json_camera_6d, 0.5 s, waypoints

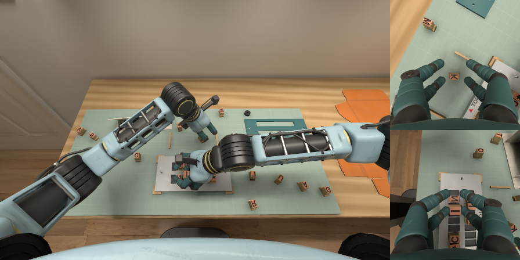R -38 131 552, -58 37 72, -1 -89 45, 16, tips 19 -16 131, 19 16 131, -19 18 132, -19 -17 132. L 39 -6 652, 37 32 87, 49 74 -47, 37, tips 19 27 131, 19 -26 131, -19 -26 131, -19 26 131. Base. Head 0 57. Camera 1429, 0 -54 -84
{"right": {"position": [-0.038, 0.131, 0.552], "rotation": [-0.813, -0.250, -0.525, -0.013, -0.895, 0.446], "gripper": 0.016, "thumb": [0.019, -0.016, 0.131], "index": [0.019, 0.016, 0.131], "middle": [-0.019, 0.018, 0.132], "ring": [-0.019, -0.017, 0.132]}, "left": {"position": [0.039, -0.006, 0.652], "rotation": [0.794, -0.598, -0.115, 0.485, 0.735, -0.474], "gripper": 0.037, "thumb": [0.019, 0.027, 0.131], "index": [0.019, -0.026, 0.131], "middle": [-0.019, -0.026, 0.131], "ring": [-0.019, 0.026, 0.131]}, "base": [0.000, 0.000, 0.000], "head": [0.000, 1.001]}

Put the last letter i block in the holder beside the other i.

{"right": {"position": [-0.041, 0.132, 0.553], "rotation": [-0.807, -0.260, -0.530, 0.000, -0.898, 0.440], "gripper": 0.015, "thumb": [0.019, -0.016, 0.131], "index": [0.019, 0.016, 0.132], "middle": [-0.019, 0.009, 0.129], "ring": [-0.019, -0.010, 0.129]}, "left": {"position": [0.040, -0.006, 0.653], "rotation": [0.791, -0.601, -0.116, 0.489, 0.735, -0.470], "gripper": 0.037, "thumb": [0.019, 0.027, 0.131], "index": [0.019, -0.026, 0.131], "middle": [-0.019, -0.027, 0.131], "ring": [-0.019, 0.026, 0.131]}, "base": [0.000, 0.000, 0.000], "head": [0.000, 1.001]}
